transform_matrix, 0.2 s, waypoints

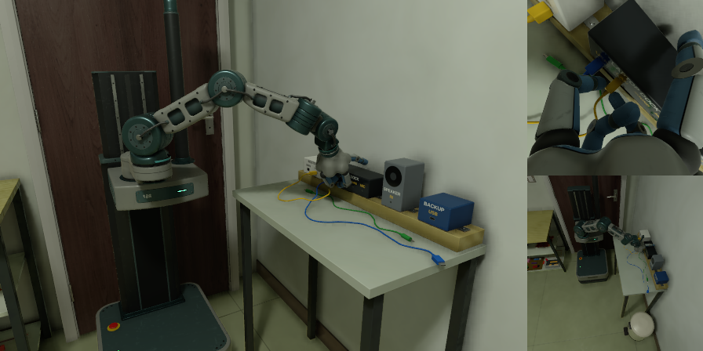R 388 567 62, -25 50 -83, 97 11 -22, 13, tips 0 -34 155, 118 0 143, 0 -2 149, 24 0 99. Base. Camera 1255 -161 421, -85 44 -28, 46 89 -1
matrix: 0.020 0.968 -0.249 0.388 0.858 0.111 0.502 0.567 0.514 -0.224 -0.828 0.062; gripper: 0.013; thumb: 0.000 -0.034 0.155; index: 0.118 0.000 0.143; middle: 0.000 -0.002 0.149; ring: 0.024 0.000 0.099
base: 0.000 0.000 0.000

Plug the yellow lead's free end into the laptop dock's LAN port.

matrix: 0.017 0.968 -0.251 0.386 0.858 0.115 0.500 0.567 0.513 -0.224 -0.829 0.061; thumb: 0.000 -0.047 0.156; middle: 0.000 -0.014 0.141; ring: 0.023 0.000 0.099
